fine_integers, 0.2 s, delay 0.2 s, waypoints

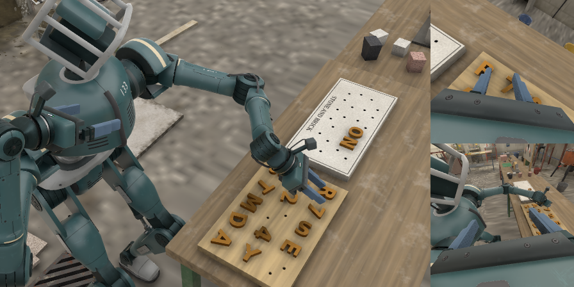R 279 -164 375, 2 93 -38, 99 3 13, 110. L 659 215 53, 67 33 -66, 45 -89 1, 46. Base. Camera 928 -624 1020, -43 58 -69, 80 60 1
27893,-16359,37472,-14152,-16023,-10955,11000,65897,21483,5287,-26334,-6295,-11958,4553,0,0,0

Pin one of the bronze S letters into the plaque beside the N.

27890,-16329,37501,-14146,-16019,-10957,11000,67086,12699,4966,-25770,-7924,-11070,4553,-30,16,-3
